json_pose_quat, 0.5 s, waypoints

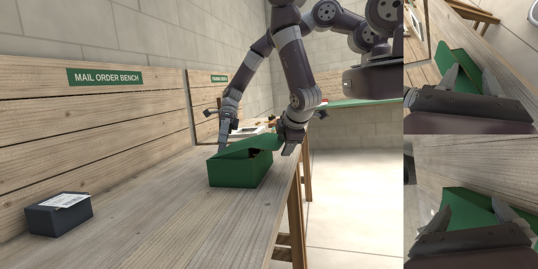R 558 12 111, 8 61 -79, 36 -76 -54, 94. L 336 13 105, 37 -61 -70, -21 68 -70, 55. Base. Camera 213 885 301, 43 -89 -15, -90 -41 -13
{"right": {"position": [0.558, 0.012, 0.111], "rotation": [0.308, -0.932, -0.163, -0.097], "gripper": 0.094}, "left": {"position": [0.336, 0.013, 0.105], "rotation": [0.137, -0.172, 0.906, -0.363], "gripper": 0.055}, "base": [0.000, 0.000, 0.000]}

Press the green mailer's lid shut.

{"right": {"position": [0.557, 0.013, 0.111], "rotation": [0.309, -0.932, -0.161, -0.097]}, "left": {"position": [0.340, 0.012, 0.120], "rotation": [0.128, -0.190, 0.901, -0.368]}}
